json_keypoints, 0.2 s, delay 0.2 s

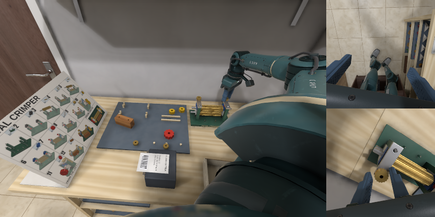R 327 -712 131, 1 0 -100, 4 100 0, 33. L 360 329 299, 0 0 -100, 49 -87 0, 110. Base. Head -42 41. Camera 92 -57 589, 56 -51 -66, -67 -74 0
{"right": {"points": [326.0, -712.4, 250.7, 325.9, -738.9, 130.7, 328.1, -685.5, 130.7]}, "left": {"points": [359.3, 328.9, 418.5, 391.5, 272.1, 298.6, 328.0, 385.6, 298.4]}, "base": [0.0, 0.0, 0.000], "head": [-0.733, 0.715]}

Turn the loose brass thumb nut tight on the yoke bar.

{"right": {"points": [327.0, -712.4, 250.6, 348.4, -728.0, 130.6, 306.3, -695.2, 130.7]}, "left": {"points": [359.4, 329.0, 418.4, 391.5, 272.3, 298.6, 328.1, 385.7, 298.3]}, "base": [0.1, 0.2, 0.000]}
